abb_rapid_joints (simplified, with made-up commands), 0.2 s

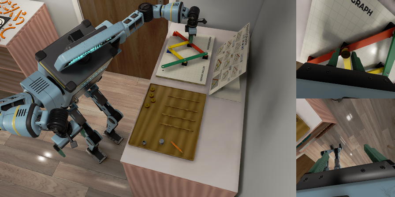R joints 19 124 31 118 126 -86 40, 394 -338 236, 0 0 -100, 0 -100 0, 110. L joints 107 96 -73 73 -89 93 16, 344 731 73, 0 0 -100, 63 -78 0, 37. Torso joints 343. Base. Camera 994 -493 1239, -39 45 -80, 78 62 -4
T_ROB_R: MoveAbsJ [19.1,124.4,30.6,118.2,126.5,-86.5,40.2], v10, fine, tool0;
T_ROB_R: g_MoveTo 110.0;
T_ROB_L: MoveAbsJ [106.7,95.8,-72.6,72.8,-89.2,93.2,16.3], v10, fine, tool0;
T_ROB_L: g_MoveTo 36.7;
Set_torso [342.8];
Set_base [0.0,0.0,0.0];

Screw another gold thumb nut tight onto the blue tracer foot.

T_ROB_L: MoveAbsJ [106.7,95.8,-72.6,72.9,-89.2,93.2,16.0], v10, fine, tool0;
Set_base [0.1,0.0,0.0];
